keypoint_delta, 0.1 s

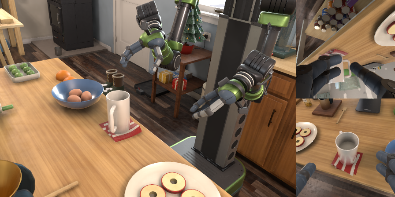R -15 328 797, -39 64 -66, -86 0 50, 100, tips 0 -59 145, 12 58 146, -12 59 147. L 173 404 634, -73 68 0, -18 -19 -97, 13, tips 0 16 145, 12 -15 146, -12 -15 146. Camera 532, 3 50 87, 100 -6 0

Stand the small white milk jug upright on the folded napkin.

R503490505496501502503501498t500500500i500500500m500500500 L500500500501501504499499495t500500500i500500500m500500500
